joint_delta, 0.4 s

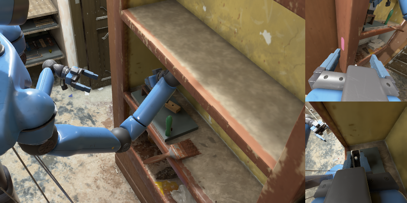R joints -13 45 85 52 -107 -51, 614 75 1297, -1 77 -64, 100 1 0, 25. L joints 55 -5 119 80 -102 -69, 417 326 1162, 72 -65 -24, -67 -75 0, 94. Torso joints 826. Base. Camera 54 -920 2235, 37 63 -68, 88 -47 4

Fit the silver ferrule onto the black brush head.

R498493488490506488475 L499501499499501500500 B500500500
